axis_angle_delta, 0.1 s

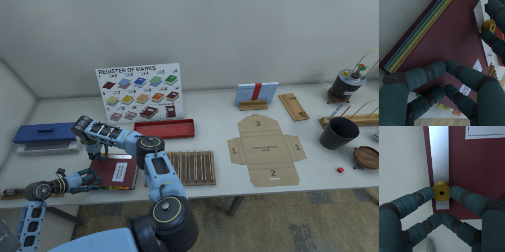R 580 -72 71, 5 6 -100, -83 56 0, 15, tips 18 -16 130, 19 16 130, -19 5 126, -19 -5 126. L 485 -13 55, 20 -66 -73, 21 -70 69, 0, tips 19 9 131, 19 -3 126, -19 -2 126, -19 10 131. Base. Camera -30 -237 909, 52 -26 -81, -48 -87 -3

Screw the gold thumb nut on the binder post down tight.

right position: 0.7 -0.9 0.0; rotation: 0.00 0.00 -1.00 39.0; gripper: 0.1; thumb: 0.1 2.4 -1.3; index: 0.0 -3.6 -2.3; middle: 0.0 -2.4 -1.7; ring: 0.0 2.4 -1.6
left position: 0.0 0.0 -0.6; rotation: -0.65 0.70 -0.30 0.4; thumb: 0.0 -0.2 -0.1; index: 0.0 -0.5 0.3; middle: 0.0 -0.5 0.2; ring: 0.0 -0.3 -0.2
base: 0.0 0.0 0.0
